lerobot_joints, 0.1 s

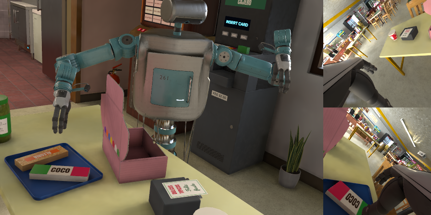R joints 52 63 -40 91 55 -48 20, 613 -414 177, 26 2 -97, 96 6 26, 75, tips 15 2 124, 21 92 126, 4 92 125. L joints 11 74 41 126 83 -103 25, 369 431 346, 0 0 -100, -100 0 0, 96, tips 15 12 123, 21 -106 124, 4 -106 125. Torso joints 295. Base. Camera 1670 -117 667, -94 5 -34, 1 99 10
{"right_j1.pos": 52.0, "right_j2.pos": 62.9, "right_j3.pos": -39.7, "right_j4.pos": 91.5, "right_j5.pos": 55.2, "right_j6.pos": -47.8, "right_j7.pos": 20.3, "right_grip.pos": 78, "right_thumb_x.pos": 15.3, "right_thumb_y.pos": 1.8, "right_thumb_z.pos": 124.3, "right_index_x.pos": 21.0, "right_index_y.pos": 91.7, "right_index_z.pos": 125.6, "right_middle_x.pos": 4.1, "right_middle_y.pos": 92.4, "right_middle_z.pos": 125.3, "left_j1.pos": 10.7, "left_j2.pos": 74.0, "left_j3.pos": 41.4, "left_j4.pos": 125.7, "left_j5.pos": 82.8, "left_j6.pos": -102.9, "left_j7.pos": 25.1, "left_grip.pos": 100, "left_thumb_x.pos": 15.2, "left_thumb_y.pos": 12.0, "left_thumb_z.pos": 123.1, "left_index_x.pos": 21.2, "left_index_y.pos": -105.6, "left_index_z.pos": 124.2, "left_middle_x.pos": 4.1, "left_middle_y.pos": -106.2, "left_middle_z.pos": 125.3, "t1.pos": 295.5, "forward.pos": 0.0, "left.pos": 0.0, "turn_left.pos": 0.0}

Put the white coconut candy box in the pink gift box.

{"right_j1.pos": 59.2, "right_j2.pos": 52.5, "right_j3.pos": -43.7, "right_j4.pos": 76.7, "right_j5.pos": 55.8, "right_j6.pos": -54.9, "right_j7.pos": 13.1, "right_grip.pos": 71, "right_thumb_x.pos": 15.3, "right_thumb_y.pos": 3.8, "right_thumb_z.pos": 124.3, "right_index_x.pos": 21.1, "right_index_y.pos": 90.7, "right_index_z.pos": 125.6, "right_middle_x.pos": 4.1, "right_middle_y.pos": 91.4, "right_middle_z.pos": 125.3, "left_j1.pos": 10.7, "left_j2.pos": 73.9, "left_j3.pos": 41.5, "left_j4.pos": 125.7, "left_j5.pos": 82.8, "left_j6.pos": -102.9, "left_j7.pos": 25.1, "left_grip.pos": 100, "left_thumb_x.pos": 15.2, "left_thumb_y.pos": 12.0, "left_thumb_z.pos": 123.1, "left_index_x.pos": 21.2, "left_index_y.pos": -105.6, "left_index_z.pos": 124.2, "left_middle_x.pos": 4.1, "left_middle_y.pos": -106.2, "left_middle_z.pos": 125.3, "t1.pos": 295.5, "forward.pos": 0.1, "left.pos": 0.2, "turn_left.pos": 0.0}
